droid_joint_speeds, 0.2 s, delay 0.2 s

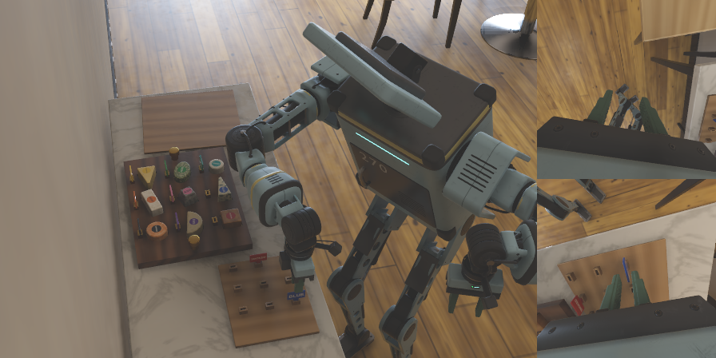R joints 110 6 -87 83 -95 93 -71, 491 35 89, 0 -1 -100, 53 85 0, 19. L joints -27 92 67 132 102 -101 -98, 328 392 182, 0 0 -100, 59 -81 0, 48. Torso joints 427. Base. Camera 1306 750 1441, -52 -52 -68, -72 70 1

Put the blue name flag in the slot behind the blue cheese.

[-0.02, 0.00, -0.01, -0.01, -0.02, -0.02, -0.01, 0.83, 0.00, 0.00, 0.00, 0.00, 0.00, 0.00, 0.00, 0.56, 0.000, 0.000, 0.000, 0.00]
